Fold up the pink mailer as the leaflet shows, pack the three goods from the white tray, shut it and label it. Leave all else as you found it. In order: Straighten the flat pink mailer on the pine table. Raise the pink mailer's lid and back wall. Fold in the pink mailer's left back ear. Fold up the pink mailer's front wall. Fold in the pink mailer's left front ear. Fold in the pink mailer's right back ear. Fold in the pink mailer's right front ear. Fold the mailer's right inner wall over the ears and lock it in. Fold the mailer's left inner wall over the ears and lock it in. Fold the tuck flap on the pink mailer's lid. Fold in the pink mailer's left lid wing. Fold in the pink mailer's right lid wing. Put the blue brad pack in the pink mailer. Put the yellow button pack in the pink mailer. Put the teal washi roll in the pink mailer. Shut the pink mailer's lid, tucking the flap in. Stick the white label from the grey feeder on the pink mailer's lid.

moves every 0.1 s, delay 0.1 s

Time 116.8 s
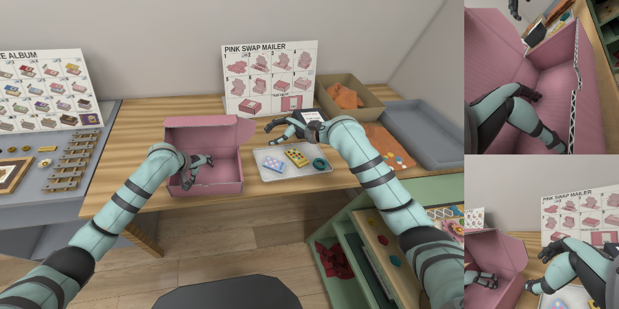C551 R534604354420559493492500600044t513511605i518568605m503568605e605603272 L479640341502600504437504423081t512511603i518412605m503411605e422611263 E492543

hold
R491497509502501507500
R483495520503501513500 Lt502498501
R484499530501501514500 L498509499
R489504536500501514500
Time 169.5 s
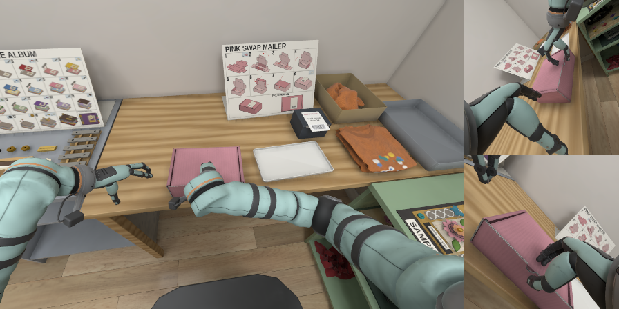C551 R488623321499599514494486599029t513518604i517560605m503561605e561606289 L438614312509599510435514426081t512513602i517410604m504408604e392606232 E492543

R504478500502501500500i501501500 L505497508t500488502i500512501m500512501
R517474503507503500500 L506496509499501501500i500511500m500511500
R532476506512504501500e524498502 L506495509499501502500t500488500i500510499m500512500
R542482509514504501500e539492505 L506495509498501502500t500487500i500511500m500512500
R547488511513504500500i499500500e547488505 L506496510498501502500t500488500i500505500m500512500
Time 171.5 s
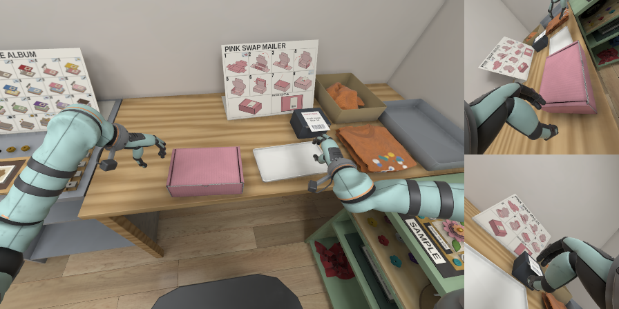C551 R574611346501576565502435576029t513518604i517561606m503560605e630558267 L448609333498600498429498430042t512488604i518434605m504434605e397596262 E492543

R543504521511501500500 L504496509499501502500
R531509527513503500500 L504496509499501501500
R516514533514504499500 L504496509499501501500
R503521536512505499500 L504496510499501501500
R494523535509505499500 L504497509499501502500
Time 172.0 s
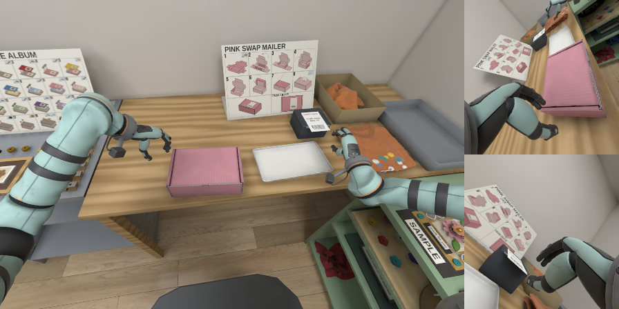C551 R594617363505559581504419559029t513518604i517561606m503560605e627569269 L450608339495600495428493431042t512488604i518434605m504434605e401592270 E492543

R493514522505504499500 L502497504
R495503507502502500500 L500497500500500500500
hold
hold
hold
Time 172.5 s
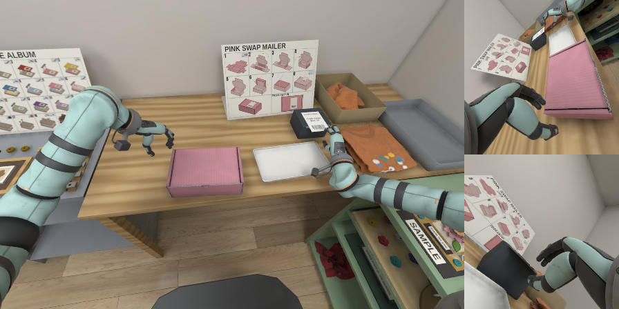C551 R592623371509553584506415553029t513518604i517561606m503560605e623577272 L451608341494600494427491432042t512488604i518434605m504434605e402591271 E492543

hold
L499500500
R498498500 L498500500
hold
hold
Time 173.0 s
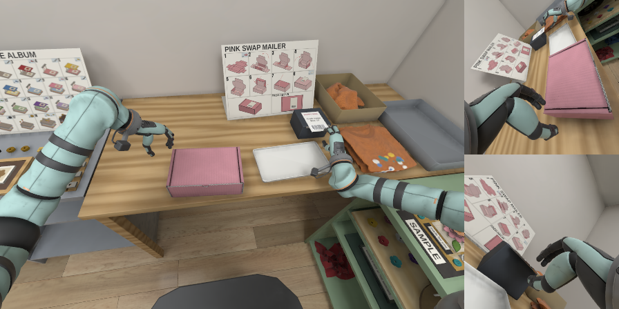C551 R592623371509553584506415553029t513518604i517561606m503560605e623577272 L451608341494600494427491432042t512488604i518434605m504434605e402591271 E492543

hold
R498500508t500504501i500496500m500496500e494502509
R497501517t500509498i500492498m500497499e490504514
R497500518t500501500i500497499m500498500e490505513
R497498514t500505499i500496499m500498500e491504510
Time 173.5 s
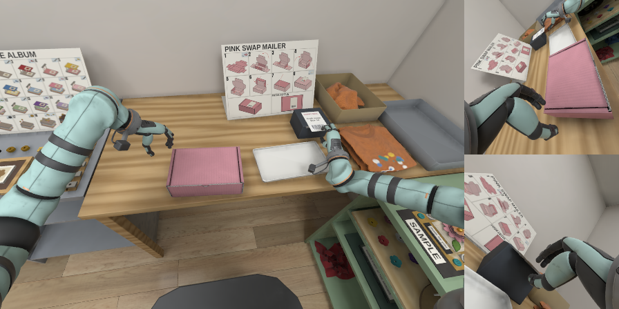C551 R591623377509553584506415553020t513524603i517555604m503557605e620578276 L451608341494600494427491432042t512488604i518434605m504434605e402591271 E492543

R498497512t501516495i500490497m500494498e492503509
R498497511t500501500i500500501m500499500
R498498506t501510498i500494499m500496499
Rt499490503i500507502m500503501
R500498499m500502501
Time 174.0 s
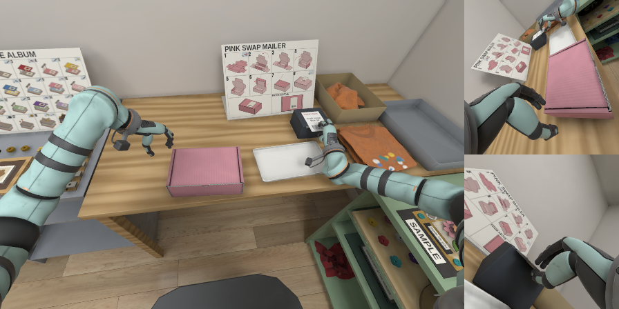C551 R590623382509553584506415553009t513531602i517551604m503554604e618579279 L451608341494600494427491432042t512488604i518434605m504434605e402591271 E492543

R500498499
hold
hold
L499498498
R500498498
L500498498
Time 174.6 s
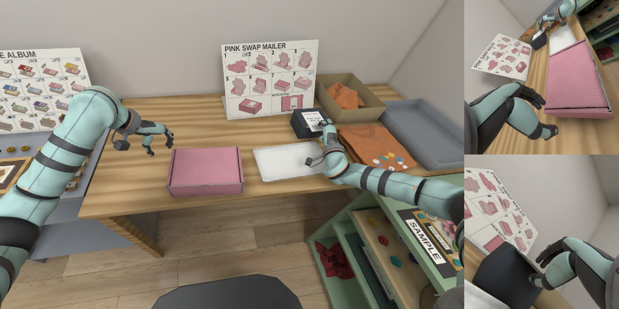C551 R590623382509553584506415553021t512522604i517557605m503556605e617579279 L451608341494600494427491432042t512488604i518434605m504434605e402591271 E492543

hold
hold
hold
Rt500506500i500496500m500495500
hold
Ri500495500m500495500
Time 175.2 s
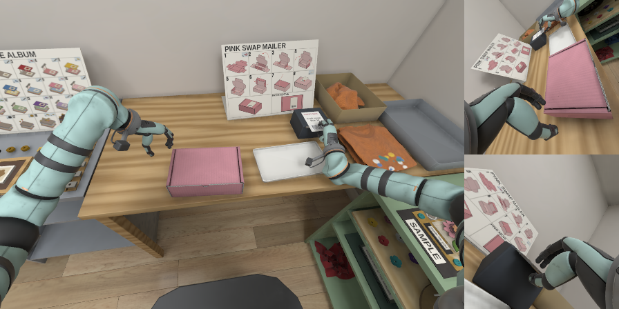C551 R591623381509553584506415553018t512524604i517555605m503554605e618579279 L451608341494600494427491432042t512488604i518434605m504434605e402590271 E492543

Rt500505500i500495500m500495500
Rt500504500i500495500m500495500
Rt500504500i500495500m500495500
Rt500504500i500495500m500495500
Rt500504500i500495500
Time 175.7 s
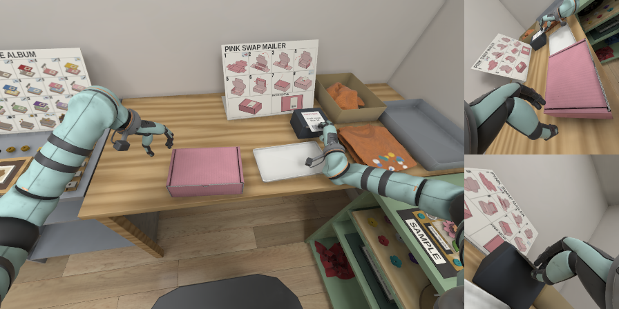C551 R591623381509553584506415553004t512531605i517548605m503547606e618579279 L451608341494600494427491432042t512488604i518434605m504434605e402591271 E492543

Rt500502500i500494500m500500499
Rt501504499i500498499m500498499
Rt501509497i500495498m500496498
Rt502514494i499492495m500495498
R500497499501500500500t502514494
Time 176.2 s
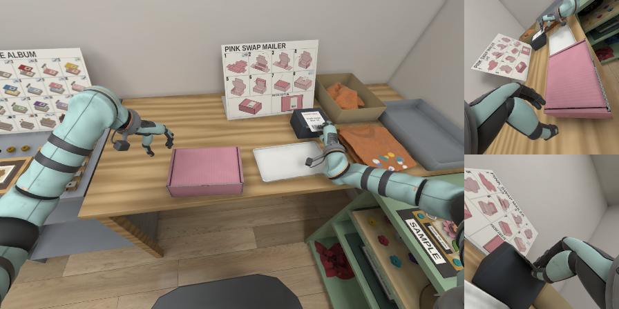C551 R591623381509553584506415553000t513533604i518545606m503546605e618579279 L451608341494600494427491432042t512488604i518434605m504434605e402591271 E492543

R500494498i499492495m501494497
R500490496502500500500t501509496
R500485493505500499500
R500479489508500499500
R500474488511500499500
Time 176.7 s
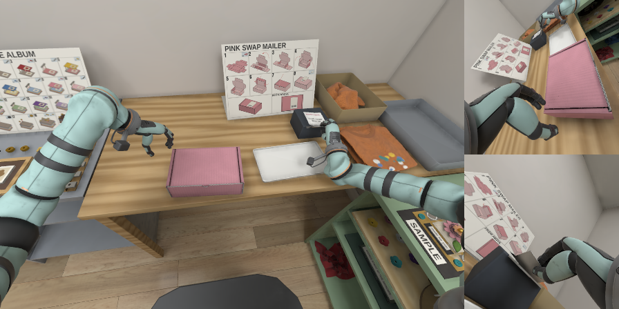C551 R591617379509547588505411546000t513536603i517545604m504545605e620578276 L451608341494600494427491432042t512488604i518434605m504434605e402590271 E492543

R501473486514500499500e504499494
R501474484518500498500
R501480486515500498500
R500490492
hold
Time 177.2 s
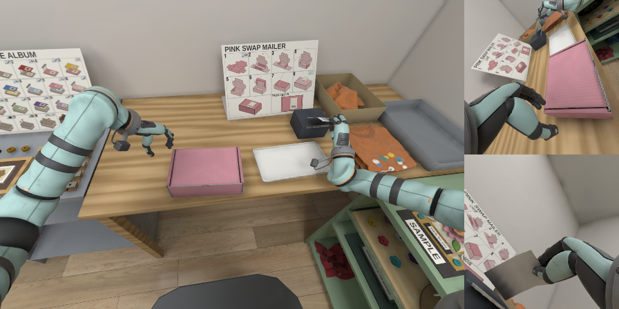C551 R591606373511525596503403525000t513536603i517545604m504544605e622578273 L451608341494600494427491432042t512488604i518434605m504434605e402591271 E492543

R499499499501500500500
hold
R500498499
R491498492 L501499499
R474498478501500499500 L504499500
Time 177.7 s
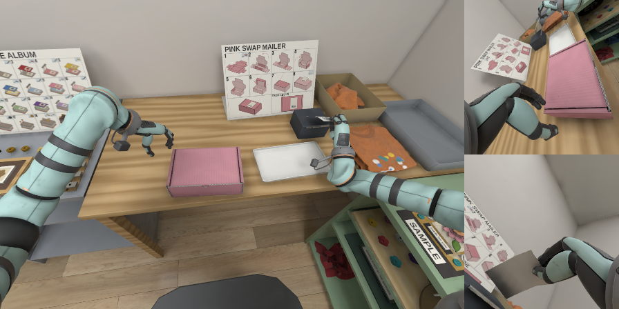C551 R591606373511524596503403524000t513536603i517545604m504544605e622579273 L451608341494600494427491432042t512488604i518434605m504434605e402591271 E492543

R461498469501499498500e498510496 L506499500
R458498468501499498500e496512498 L507499500
R457499470501500498500t500508497e492516499 L507499500
R456499471501500498500e488519500 L506499500500499500500
R456500471501500498500e486521501 L506499500
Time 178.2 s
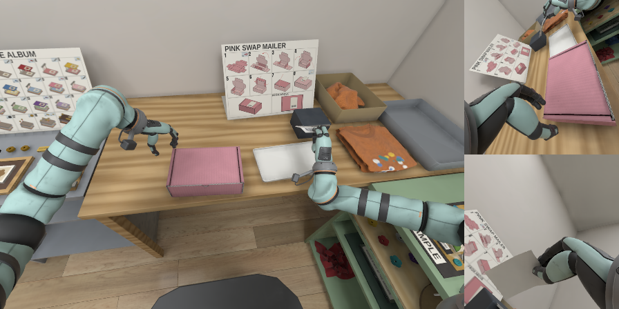C551 R568606356511523597499403523000t513536603i517544604m504544605e619587270 L455608342494600494428491432042t512488604i518434605m504434605e404591273 E492543

R455500472502499498500e483523503 L507499500
R454500474502499498500e479524504 L507499501
R453499476501499498500e475524506 L507499501
R453500478501499498500e472524507 L507499500
R452501479501500498500e468524507 L507499500
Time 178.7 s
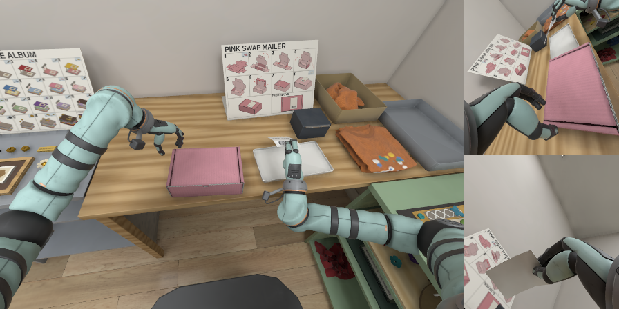C551 R545606344512521597496402521000t513536603i517544604m504544605e610597272 L459608342494600494428491431042t512488604i518434605m504434605e407591274 E492543

R451500481501500498500e464523508 L507499500
R451500484501499498500e462520508 L507499500
R450501486501499498500e459519508 L507499501
R450501487e456517506 L507499501
R450503488e455515504 L507499500500499500500
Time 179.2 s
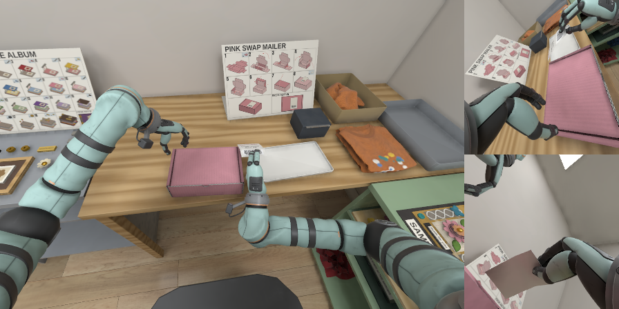C551 R518607335513519597493402520000t513536603i517544604m504544605e590609276 L463609343494600494428491431042t512488604i518434605m504434605e409591276 E492543

R450504489e453512502 L507499500
R450505489t499507498i500492497e453509500 L508499500
R450504489e452506498 L508499500
R462507491496499500500 L513501500501500499500
R483511495491499500500 L523505500502500498500
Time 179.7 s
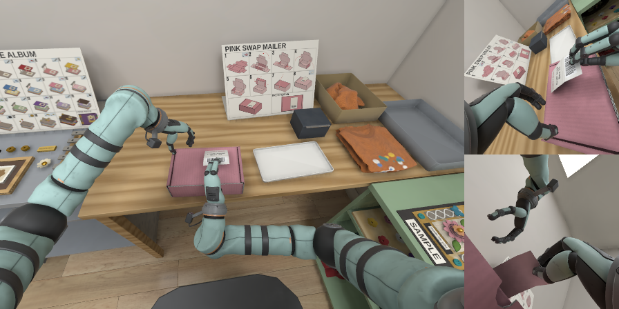C551 R490611329513520597492403521000t512535603i517544605m504544605e561616275 L468609344494600494428492431042t512488604i518434605m504434605e413591278 E492543

R498512498486499500500 L531507500503500498500
R502510500482500499500t500509497 L533508500503500498500e522511502
R502508500481500499500 L533508500503500497500e523512501
R501506499481500499500 L532508500503500497500
R500503499485500500500 L524511499503500497500
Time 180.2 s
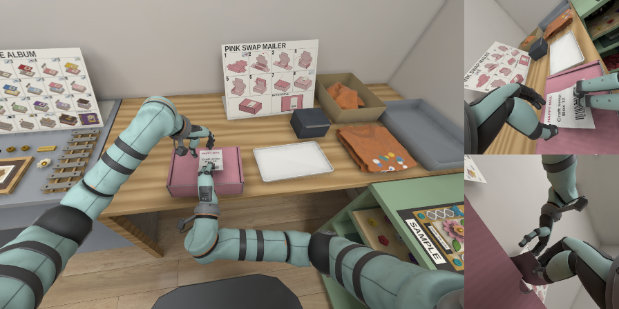C551 R489618329513546588491412548000t512536604i517544605m504544605e560618272 L483614344499600498428498431042t512488604i518434605m504434605e421596278 E492543

L511515499503500497500
L502515499503500498500
L500512499
L500509498501500499500
L500507498
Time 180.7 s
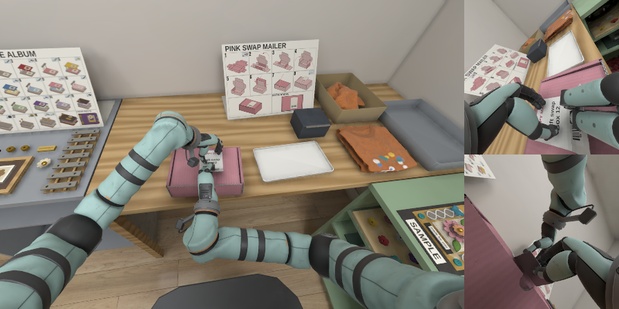C551 R489619329513555583491418556000t513535604i517544605m504544605e560619271 L488621345502600502428503431043t513488604i518434605m504434605e426601276 E492543

L500507499
L500507499
hold
hold
R500499500 Lt501499501
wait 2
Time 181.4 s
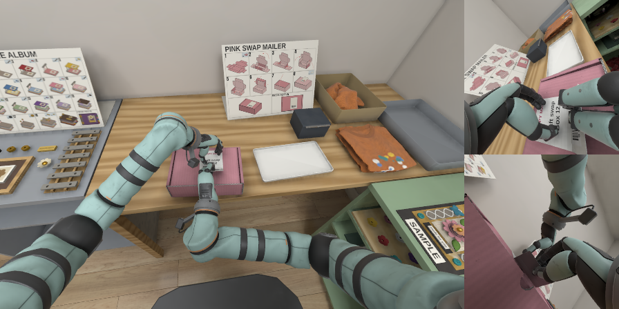C551 R489619329513555583492417556000t512535604i517544604m504544604e560619272 L488621345502600502428503431042t512488604i518434605m504434605e426601276 E492543

Lm499499501
Rt500506497i500495498m500498499
Rt500501500i500499500m500499500
Rt500499500i500501500m500501500
Rt500498500i500502500m500502500 Lt502499500
Rt500498500i500502500m500503500
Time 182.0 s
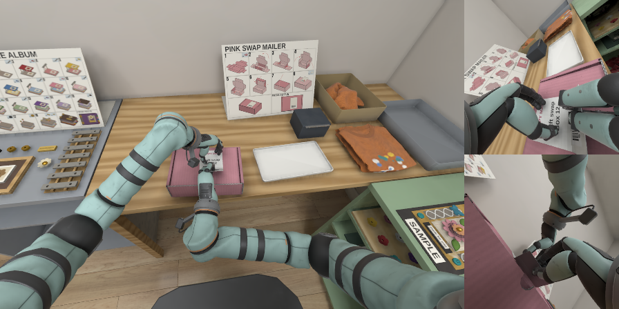C551 R489619329513554583492417556000t512534604i517544605m504545605e560619272 L488621345502600502428503431042t512488605i518434605m503434605e426601276 E492543

Rt500497500i500503500m500503500
Rt500492500i500507500m500507500 Lm500499501
Rt500491500
Rt500491500i501506500 Lt503499501
Rt500493501i501503501m500503501
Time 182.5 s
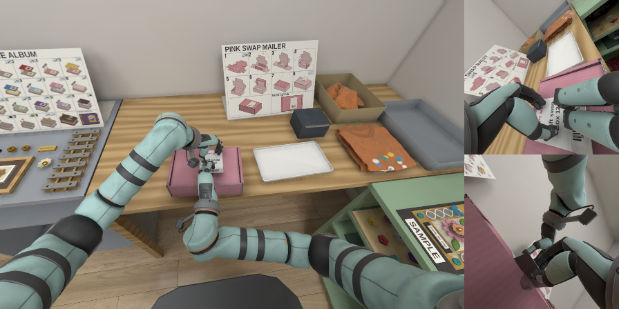C551 R489619329513554583492417556012t513526604i517551605m504552605e560619272 L488621345502600503428503431042t512488604i518434605m503434605e426601276 E492543

hold
Rt500498500 Lt503499500m500498500
hold
hold
Rt499500500
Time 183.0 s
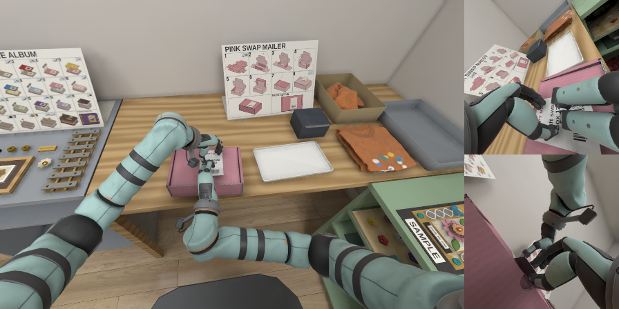C551 R489619329513554583492417556018t513522604i518553606m504554605e560619272 L488621345502600502428503431042t512488604i518434605m504433605e426601276 E492543

hold
Rt500501501
R501500501t500502501 Lt503499501
R502500501
Rt500502500
Lm500499501
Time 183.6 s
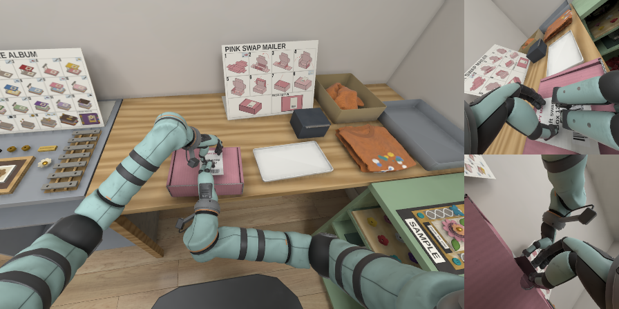C551 R489619329513554583491417556016t513524605i518553606m504554605e560619272 L488621345502600502428503431042t512488604i518434605m503433605e426601277 E492543

hold
Rt499500500 Lt503500500
R501498497498500500500
R501495492495499499500
R501494487495499500500 L500507499
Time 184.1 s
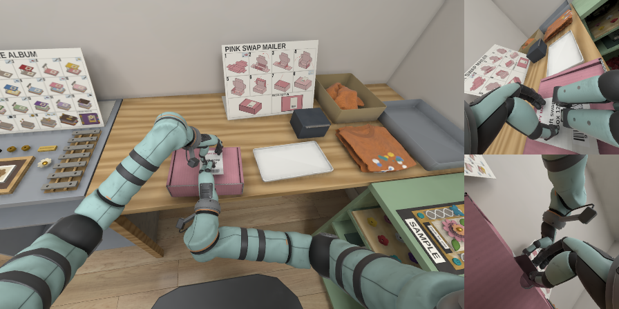C551 R489619328513556582491419557015t513525605i518553606m504554605e560619271 L488621345502600502428503431043t513488604i518434605m504434605e426601276 E492543

R502496485496500500500
R502496481497501500500
R502495477498501500500 Lt503499501
R506492473499500500500e503505487
R512489471e508505487
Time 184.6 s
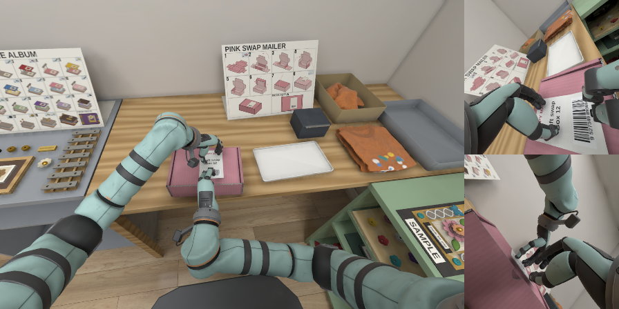C551 R490617319513561578491422562015t513525605i518553606m504554605e560621265 L488621345502600503428503431042t513488604i518434605m504433605e426601276 E492543

R525488477e520504488
R538490486e533501491
R530494493e527499495 L501507500498500501500
R513497498 L501507501496500504500
L500507502494500505500t503499500
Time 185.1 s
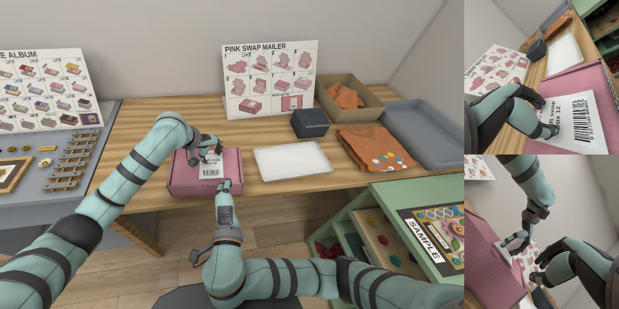C551 R503612309512562578491423563015t513525605i518553606m504554605e572623260 L488621346500600501428501431042t513488605i517434605m503434605e426599278 E492543

L499506501494499506500t500500499
R506499502 L499506498495499505500t498500500i500498501
R513499504 L499507495t498501500m500496502
R516499505 L499507491t498500500i500498501
R517499504 L500507488
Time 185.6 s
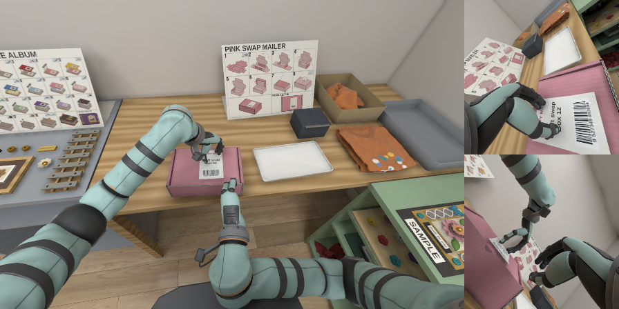C551 R506612309512562578491423563015t513525605i518553606m504554605e575622260 L489621345495600495429493430042t514488605i517434605m503434605e428597280 E492543

R517498504501500500500 L500507485i502500500m500498501
R517498504e518494504 L501508482497501502500
R517498504e517493504 L501508480497501503500i502502500m501500501
R517498505501501500500e517493502 L501507480i501503500
R517499505 L500507481496500502500m502502502
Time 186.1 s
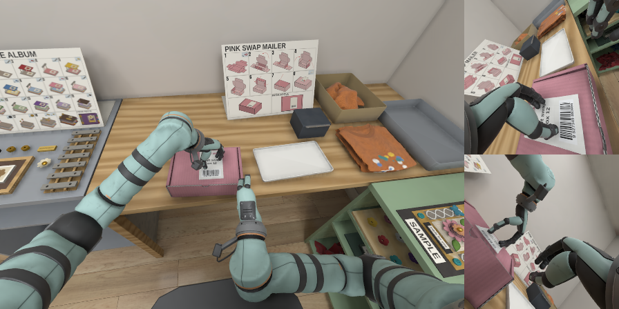C551 R516612312512561578491422562015t513525605i518553606m504554605e587619261 L489621337494600496429493430045t513488605i518431605m502431605e425600276 E492543

R516498504 L500507481i501504500
R516498504501500500500 L500507480497501503500m502502502
R516498504 L500507480497501503500m502503502
R517498504 L500507483
R517499504 L500507486i500501500
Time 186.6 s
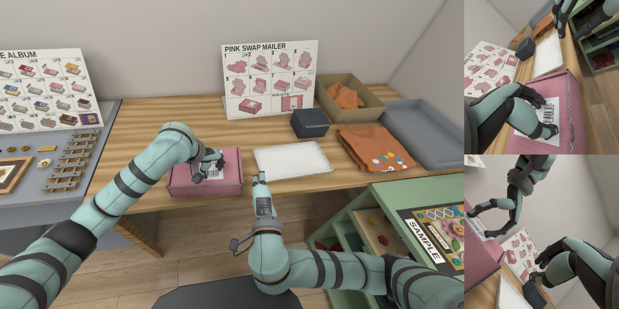C551 R525611315512560579491421561015t513525605i518553606m504554605e596614260 L490621328493600494429491430042t513487605i519434605m504433605e422603273 E492543

R516499504501500500500e517489502 L499507489i499501500
R515498504e517488503 L499507490
R510498503 L499507492
Li500500501
hold
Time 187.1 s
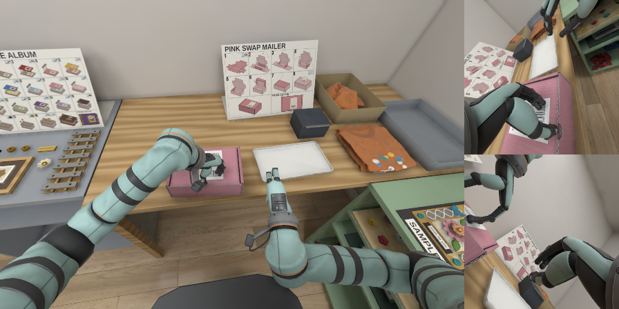C551 R532611317512559580491421560015t513525605i518553606m504554605e603610260 L490621325493600494429491430041t513488605i517434605m504435605e422603272 E492543

Lm500498502
R500499500 Li501500500m500498501
hold
Rt500496500i500504500m500503500 L498505498497500502500m500498501
Rt500491500i500509500m500509500 L498498498
Rt500485500i500515500m500514500 L498491498i501500500m500498501
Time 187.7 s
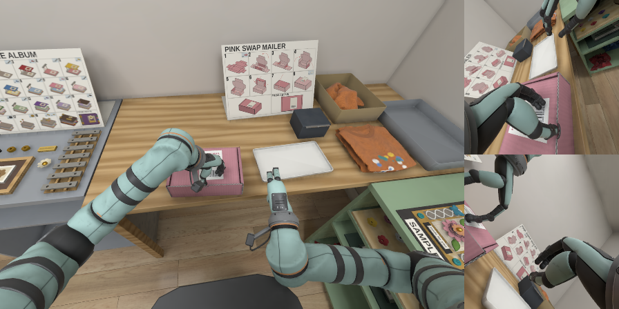C551 R532611317512559580491421560016t512525605i518554606m504554605e603610260 L490621325493599493429490431041t513488605i517434605m504434605e422603272 E492543

Rt500482500i500517500m500517500 L498484498
Rt500485500i500515500m500515500 L492478497500501500500m500500499e495492505
L476476494501502499500m500501499
L461478492502501498500
L452486490503500497500
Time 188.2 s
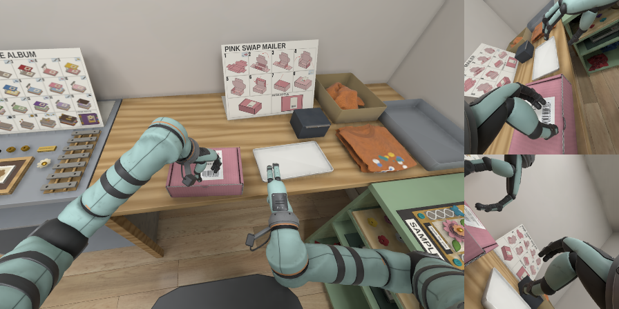C551 R532611317512559580491421560058t512504605i518575606m504575606e603610260 L483612323493599493428490432042t513488605i518434605m504433606e413599272 E492543

L449493489504499496500e465506468
L449498488505498495500e469511459
L450502487505497494500e472512454
L450504486506497494500e476511450
L451507485506497495500e482511448
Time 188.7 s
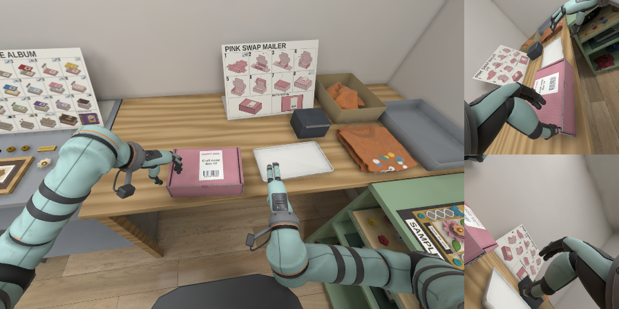C551 R532611317512559580491421560060t512503605i518576606m504576606e604610260 L459610318501600501429502429042t513488605i518434605m504433605e399602255 E492543

L452510485505497495500e489510448
L460511488504497496500e494508457
L478506493
L495502498501499500500
L501500500
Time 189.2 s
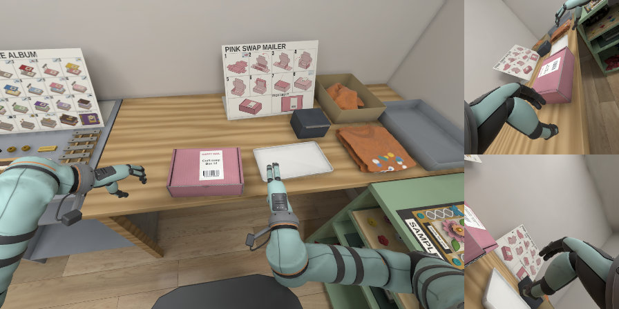C551 R532611317512559580491421560060t512503605i518576606m504576606e604610260 L438614312510599510433514427042t513488605i518434605m504433605e393607232 E492543

hold
hold
hold
R500499498 L501499499
R500499498 L502499499
hold
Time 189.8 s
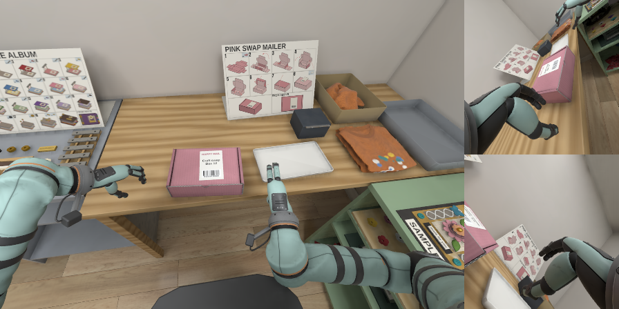C551 R532611317512559580491421560060t512503605i518576606m504576606e604610260 L438614312509599510434514427042t513488605i518434605m504433605e393607232 E492543

R501498499
hold
hold
hold
hold
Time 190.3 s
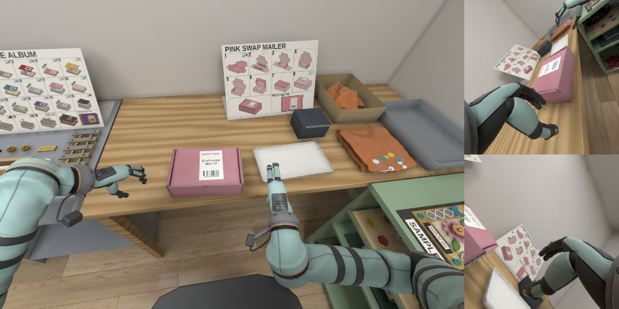C551 R532611317512559580491421560060t512503605i518576606m504576606e604610260 L438614312509599510434514427042t513488605i518434605m504433605e393607232 E492543

hold
hold
hold
hold
hold
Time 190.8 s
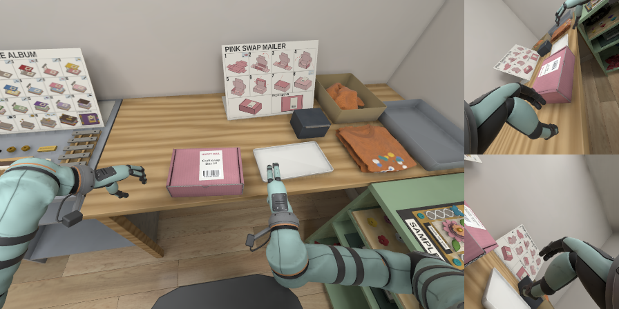C551 R532611317512559580491421560060t512503605i518576606m504576606e604610260 L438615312509599510434514427042t513488605i518434605m504433605e393607232 E492543

done
